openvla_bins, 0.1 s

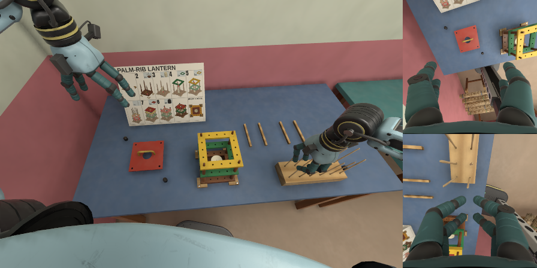R 339 95 535, 0 55 84, 15 83 -54, 11, tips 18 -14 131, 19 14 131, -19 14 131, -19 -14 131. L -248 -101 406, 0 55 84, 99 14 -10, 112, tips 19 66 131, 19 -66 131, -19 -66 131, -19 66 131. Base. Camera 719, 0 -55 -84

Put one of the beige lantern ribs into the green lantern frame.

129 128 128 128 128 128 27 128 128 128 128 128 128 128 128 128 128 128 128 128 128 128 128 128 128 255 128 128 128 128 128 128 128 128 128 128 128 128 128 128 128
